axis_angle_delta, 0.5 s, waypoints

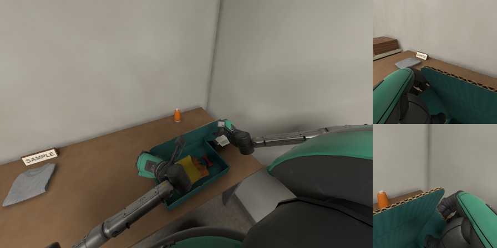R 429 -374 236, 61 21 -77, 58 -77 25, 26, tips 14 26 123, 19 72 125, 4 63 126, -13 57 121, -28 53 109. L 409 -35 234, 62 -13 -77, -49 -83 -26, 30, tips 13 -23 124, 29 -67 126, 6 -67 128, -14 -68 122, -27 -49 109. Base. Head -26 41. Camera 78 -36 688, 67 -33 -66, -43 -90 0

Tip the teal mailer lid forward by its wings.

right position: -0.1 0.5 -0.1; rotation: 0.73 0.43 0.53 0.5; gripper: 1.1; thumb: 0.0 0.0 -0.1; index: 0.0 -0.2 -0.1; middle: 0.1 -0.8 -0.2; ring: 0.1 -0.2 0.0; little: 0.1 0.1 0.0
left position: -0.2 -1.0 -0.2; rotation: -0.74 0.37 -0.56 0.9; gripper: 2.7; thumb: 0.1 0.1 0.0; index: 0.0 0.0 0.0; middle: 0.0 0.7 -0.2; ring: 0.1 0.6 -0.1; little: -0.1 -0.1 0.0
base: 0.0 0.0 0.0
